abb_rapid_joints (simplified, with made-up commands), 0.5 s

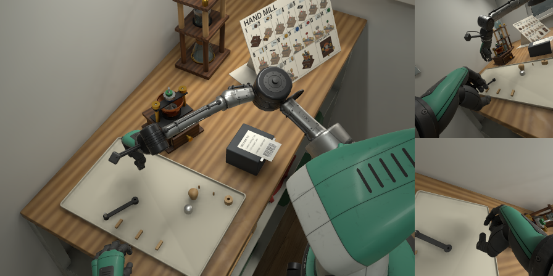R joints 126 35 -112 86 72 -81 93, 654 -203 963, 4 3 -100, 75 -66 1, 10, tips 17 29 106, 18 65 108, 6 43 74, -10 40 66, -21 39 60. L joints 67 48 -43 94 115 -57 -35, 565 85 968, 1 -55 -83, -41 76 -51, 16, tips 15 -32 124, 21 -62 125, 4 -62 125, -13 -63 122, -28 -65 109. Torso joints 175. Base. Camera 256 473 2004, 16 -61 -78, -97 -25 -1
T_ROB_R: MoveAbsJ [126.3,35.1,-112.2,85.6,72.0,-81.0,92.9], v10, fine, tool0;
T_ROB_R: g_MoveTo 10.0;
T_ROB_R: Set_thumb [17.3,29.3,106.3];
T_ROB_R: Set_index [17.7,65.1,108.0];
T_ROB_R: Set_middle [6.3,43.5,74.2];
T_ROB_R: Set_ring [-10.1,40.4,66.1];
T_ROB_R: Set_little [-21.1,38.9,59.7];
T_ROB_L: MoveAbsJ [66.6,47.9,-43.2,94.2,114.6,-57.1,-35.0], v10, fine, tool0;
T_ROB_L: g_MoveTo 15.6;
T_ROB_L: Set_thumb [15.3,-31.6,124.3];
T_ROB_L: Set_index [21.0,-62.3,125.0];
T_ROB_L: Set_middle [3.8,-62.1,125.3];
T_ROB_L: Set_ring [-12.6,-62.6,121.6];
T_ROB_L: Set_little [-27.8,-65.0,109.2];
Set_torso [175.2];
Set_base [0.0,0.0,0.0];

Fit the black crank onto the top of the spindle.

T_ROB_R: MoveAbsJ [119.0,17.6,-111.7,73.1,72.3,-82.0,98.1], v300, fine, tool0;
T_ROB_R: g_MoveTo 10.2;
T_ROB_R: Set_thumb [17.3,29.1,106.4];
T_ROB_R: Set_middle [6.3,43.5,74.4];
T_ROB_R: Set_ring [-10.1,40.4,66.2];
T_ROB_R: Set_little [-21.5,38.9,59.8];
T_ROB_L: MoveAbsJ [66.6,47.9,-43.2,94.3,114.6,-57.0,-34.9], v10, fine, tool0;
T_ROB_L: g_MoveTo 15.7;
T_ROB_L: Set_thumb [15.4,-31.4,124.3];
T_ROB_L: Set_index [21.0,-62.4,124.8];
T_ROB_L: Set_middle [3.9,-62.6,125.0];
T_ROB_L: Set_ring [-12.6,-63.1,121.7];
T_ROB_L: Set_little [-27.8,-64.2,109.2];
Set_base [-0.1,0.0,0.0];
